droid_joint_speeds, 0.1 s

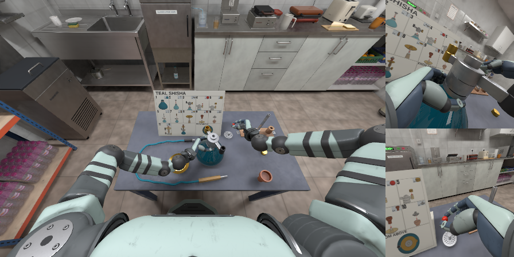R joints 110 52 24 117 -16 44 -7, 547 -227 895, 50 60 -63, 77 -64 0, 4, tips 13 27 104, 14 50 105, 6 37 56, -8 35 50. L joints 60 23 57 97 -46 24 -39, 453 -99 846, 9 -97 -22, -100 -9 0, 50, tips 14 -10 104, 17 -69 105, 4 -76 105, -10 -86 102. Torso joints 736. Base. Head 0 55. Camera 127 -2 1458, 57 0 -82, 0 -100 0

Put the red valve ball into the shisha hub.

[0.37, -0.08, 0.05, 0.32, 0.23, -0.25, -0.04, 1.00, 0.000, 0.000, 0.000, 0.000, 0.000, 0.000, 0.000, 0.000, 0.000, 0.000, 0.000, 0.000, 0.00, 0.00, 0.00, 0.00, 0.00, 0.00, 0.00, 0.56, 0.000, 0.000, 0.000, 0.000, 0.000, 0.000, 0.000, 0.000, 0.000, 0.000, 0.000, 0.000, 0.000, 0.000, 0.000, 0.00, 0.00, 0.00]
